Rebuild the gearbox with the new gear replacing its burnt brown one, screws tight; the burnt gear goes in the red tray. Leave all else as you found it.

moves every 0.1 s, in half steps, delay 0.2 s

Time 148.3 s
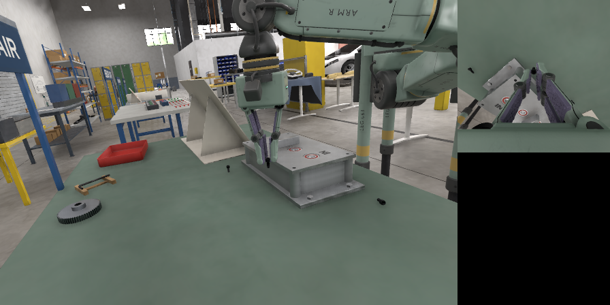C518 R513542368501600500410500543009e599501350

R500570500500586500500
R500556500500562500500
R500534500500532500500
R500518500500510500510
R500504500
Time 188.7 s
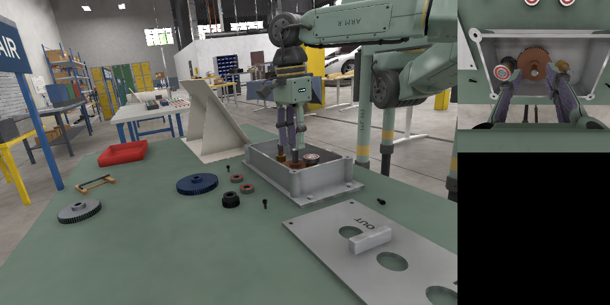C518 R535547401499600499468501595045e609496350

R500536500
R500518500
R500508500
R500504500
hold
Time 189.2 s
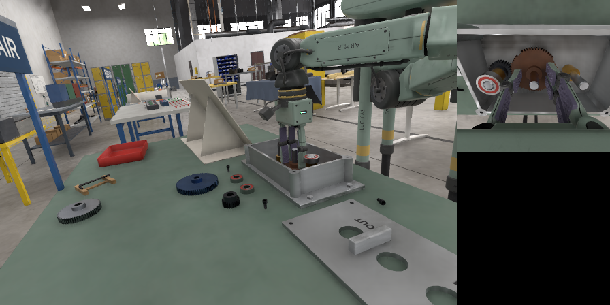C518 R535558401500600500468500595045e608501349

hold
R500500500500500500460
R500500500500500500460
R500500500500500500460
R500500500500500500460
hold
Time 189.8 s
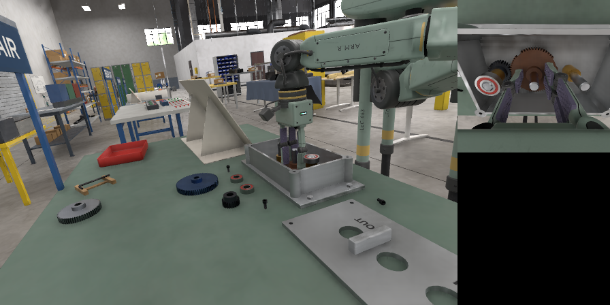C518 R535559401500600500468500595036e608501349

hold
hold
hold
hold
hold
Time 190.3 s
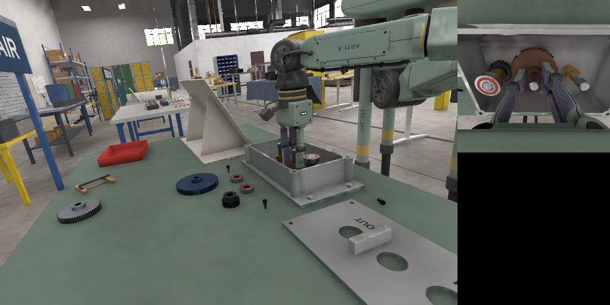C518 R535559401500600500468500595028e608501349

R500476500
R500452500
R499430502
R500418500
R500428500
R500446500
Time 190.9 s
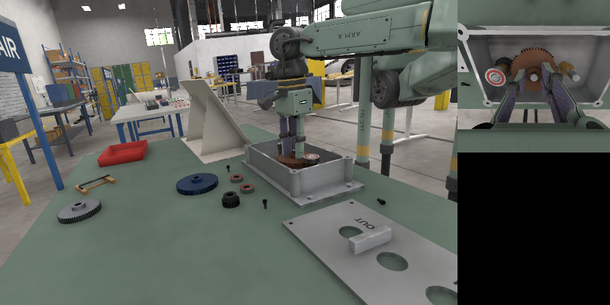C518 R535550401500600500468500595028e609497350

R500472500
hold
hold
hold
hold
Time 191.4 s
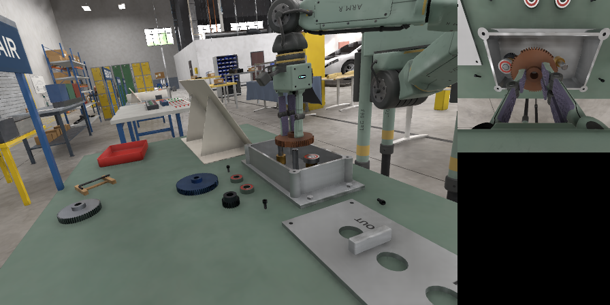C518 R535539401500600500468500595028e609492352

B501499500
B506494500
B512486500
B518478500
B524472500
B528467500
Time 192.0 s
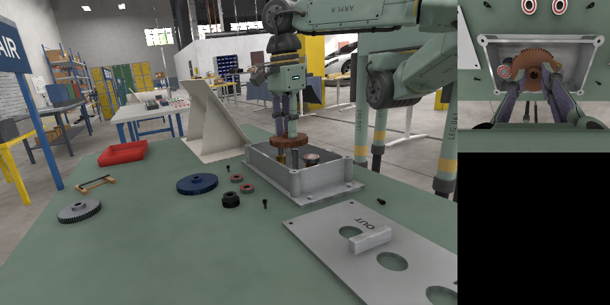C518 R530539402500600500468500595028e605492352

B531464501
B533462501
B534461500
B533462500
B530465500
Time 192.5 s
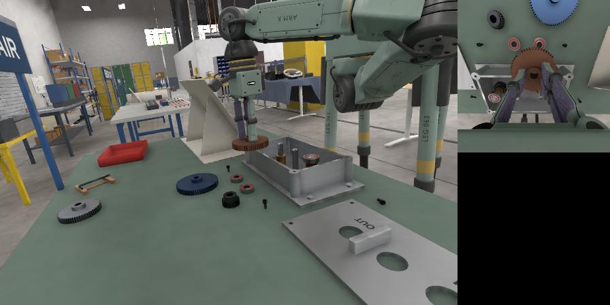C518 R505539406500600500468500595028e582492356

B527468500
B522474500
B517480501
B511487501
B505495500
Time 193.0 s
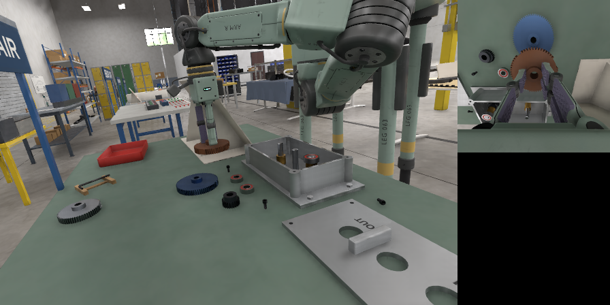C518 R483539409500600500468500595028e558492359

hold
hold
hold
hold
hold
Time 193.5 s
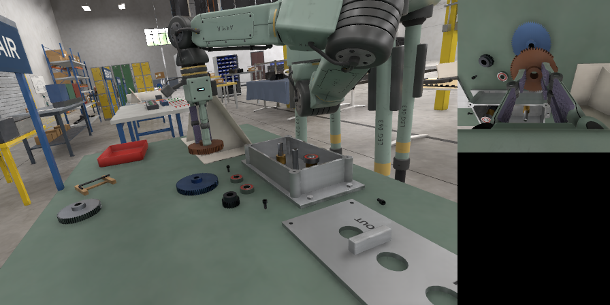C518 R479539409500600500468500595028e554492360

hold
R483496518499504502500
R462498536501512503500
R443498550501520504500
R433498560501528509500
R426498570501536511500
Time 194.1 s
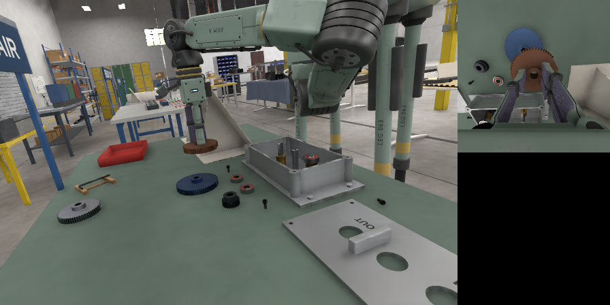C518 R474539414499600500473500596028e548492361

R425498572502540511500
R422498573502546511500
R421498572504548514500
R422498573504548514500
R422498573502548513500
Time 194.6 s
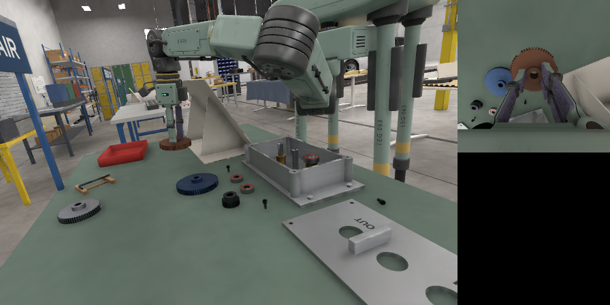C518 R453540433490599503511498599028e525493368

R422500575502544511500e423526546
R421498572502540511500
R421498572502534511500
R423498571501526509500
R425498572503518505500
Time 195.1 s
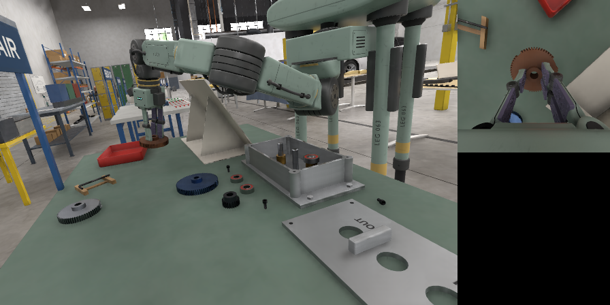C518 R431541453483598511550499587028e504499380

R423498571
R423498571501502504500
R423498571
R429496565
R438498559
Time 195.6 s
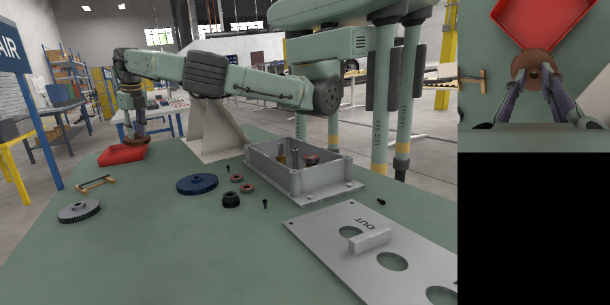C518 R410542473482597513559500581028e487501401

R448504548
R461510535
R476516519
R491516508
R496510501502500501500
